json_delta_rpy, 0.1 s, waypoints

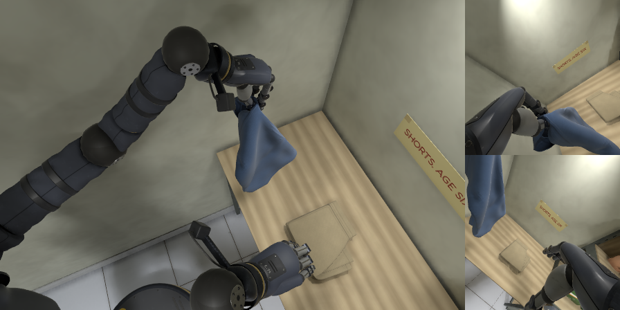R 575 -93 1271, 0 0 -100, 100 0 0, 96, tips 15 -12 123, 21 106 124, 4 106 125, -13 107 122, -28 104 102. L 714 185 1378, 4 0 -100, -100 9 -4, 0, tips 14 -38 125, 22 -51 126, 6 -52 127, -13 -47 122, -27 -49 109. Base. Camera 512 -156 1916, 16 43 -89, 86 -50 -9

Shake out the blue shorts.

{"right": {"position": {"x": 0.1, "y": -0.2, "z": -1.2}, "rotation": {"roll": 0.0, "pitch": 0.1, "yaw": -0.1}}, "left": {"position": {"x": -0.2, "y": 0.2, "z": 0.2}, "rotation": {"roll": 0.0, "pitch": -0.1, "yaw": 0.1}, "thumb": {"thumb_x": 5.3, "thumb_y": -38.6, "thumb_z": -20.3}, "index": {"index_x": -2.8, "index_y": 23.1, "index_z": -10.8}, "middle": {"middle_x": -0.6, "middle_y": 12.5, "middle_z": -6.5}, "ring": {"ring_x": 0.2, "ring_y": 0.1, "ring_z": -0.5}, "little": {"little_x": 0.2, "little_y": -0.5, "little_z": 0.0}}}
